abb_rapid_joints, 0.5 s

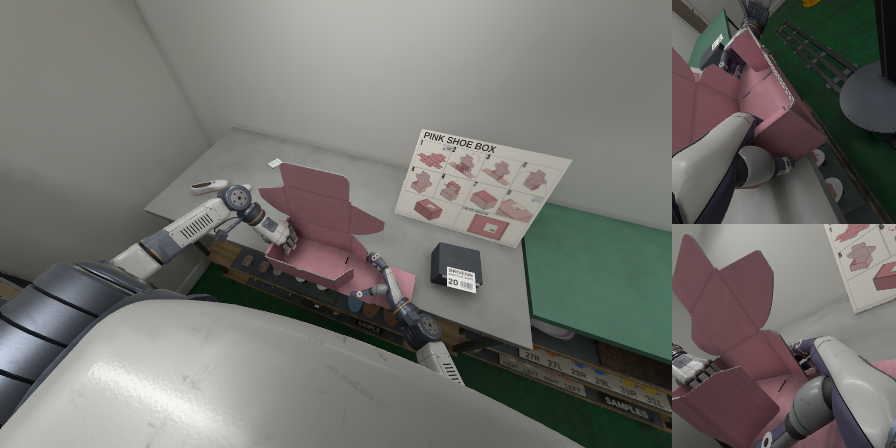R joints -12 14 -30 93 122 -25 -47, 381 50 895, 1 97 -23, 97 4 22, 96, tips 15 -17 121, 21 113 121, 4 108 125, -13 103 122, -28 102 103. L joints -2 52 -12 100 84 -76 -81, 377 320 878, 3 4 -100, 1 100 4, 5, tips 16 -49 124, 20 -70 124, 5 -69 124, -12 -69 121, -28 -90 109. Torso joints 831. Base. Head 21 56. Camera 112 24 1532, 53 20 -82, 35 -94 0
T_ROB_R: MoveAbsJ [-11.6,14.5,-30.0,92.6,121.7,-25.2,-47.3], vmax, fine, tool0;
T_ROB_R: g_MoveTo 96.0;
T_ROB_R: Set_thumb [14.8,-16.7,120.6];
T_ROB_R: Set_index [21.1,112.6,121.1];
T_ROB_R: Set_middle [4.2,108.4,124.5];
T_ROB_R: Set_ring [-12.7,103.5,121.6];
T_ROB_R: Set_little [-28.2,102.5,103.3];
T_ROB_L: MoveAbsJ [-2.4,51.5,-11.9,100.3,83.9,-76.3,-81.5], vmax, fine, tool0;
T_ROB_L: g_MoveTo 4.9;
T_ROB_L: Set_thumb [16.5,-49.1,124.1];
T_ROB_L: Set_index [20.3,-69.6,124.4];
T_ROB_L: Set_middle [4.8,-68.5,124.4];
T_ROB_L: Set_ring [-12.2,-68.8,121.4];
T_ROB_L: Set_little [-27.6,-89.9,109.0];
Set_torso [831.4];
Set_base [0.0,0.0,0.0];
Set_head [20.6,55.6];

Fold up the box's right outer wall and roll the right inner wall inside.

T_ROB_R: MoveAbsJ [-11.2,14.5,-30.3,92.3,121.5,-24.9,-46.8], vmax, fine, tool0;
T_ROB_R: Set_thumb [14.7,-1.4,124.1];
T_ROB_R: Set_index [21.0,117.5,117.4];
T_ROB_R: Set_middle [4.2,107.4,125.1];
T_ROB_R: Set_ring [-12.7,87.4,121.7];
T_ROB_R: Set_little [-27.2,90.8,109.1];
T_ROB_L: MoveAbsJ [-1.0,50.2,-13.6,97.5,83.4,-76.8,-81.9], vmax, fine, tool0;
T_ROB_L: g_MoveTo 0.0;
T_ROB_L: Set_thumb [17.8,-71.3,113.9];
T_ROB_L: Set_index [20.3,-68.3,123.9];
T_ROB_L: Set_middle [4.7,-64.3,123.4];
T_ROB_L: Set_ring [-12.2,-68.5,121.3];
T_ROB_L: Set_little [-27.0,-90.1,109.0];
Set_torso [830.5];
